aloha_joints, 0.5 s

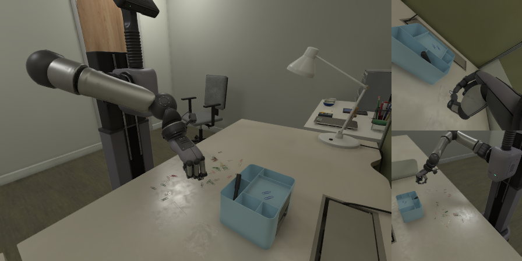R joints 130 59 38 106 65 50 -101, 551 -268 119, 6 6 -100, 93 -37 3, 0, tips 14 30 91, 16 46 92, 5 37 54, -8 36 47. Torso joints 680. Camera 774 -589 396, -53 77 -35, 83 56 -2
[2.266, 1.037, 0.661, 1.859, 1.131, 0.879, -1.759, 0.00, 0.014, 0.030, 0.091, 0.016, 0.046, 0.092, 0.005, 0.037, 0.054, -0.008, 0.036, 0.047, 0.680]

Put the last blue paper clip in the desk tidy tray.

[1.984, 0.488, 0.818, 1.241, 1.396, 0.963, -1.637, 0.00, 0.015, 0.034, 0.089, 0.016, 0.041, 0.089, 0.005, 0.037, 0.054, -0.008, 0.036, 0.047, 0.680]
